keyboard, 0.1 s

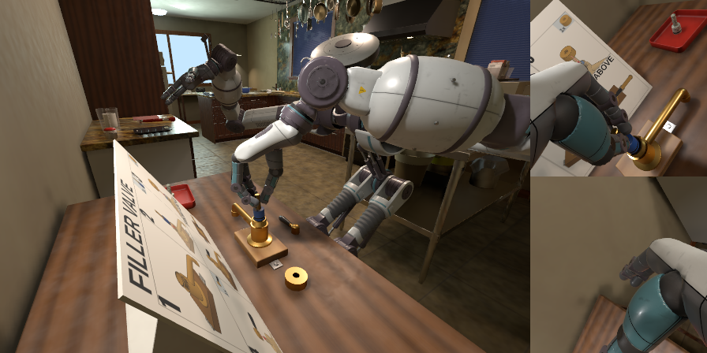R -327 42 941, -24 36 -90, -80 44 40, 119, tips 21 -14 152, 30 130 154, 6 130 155. L -15 239 459, 1 100 0, 100 -1 5, 0, tips 22 -48 153, 34 -66 154, 8 -68 154. Camera 375, 0 39 92, 100 1 0

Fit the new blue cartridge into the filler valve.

L> f6 index 0 1 -1 middle 0 -2 1
